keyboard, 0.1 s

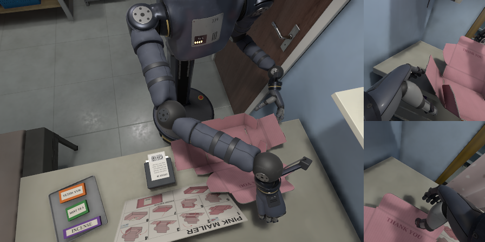R 308 670 7, 18 98 13, 28 7 -96, 53, tips 15 13 124, 21 81 125, 4 81 125, -12 82 122, -27 84 109. L 456 858 397, -58 52 -62, -71 4 70, 96, tips 15 9 124, 21 -102 125, 4 -102 125, -12 -102 122, -28 -102 104. Base. Camera 1739, 3 92 39, 100 -4 0

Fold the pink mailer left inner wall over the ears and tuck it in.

L> w1
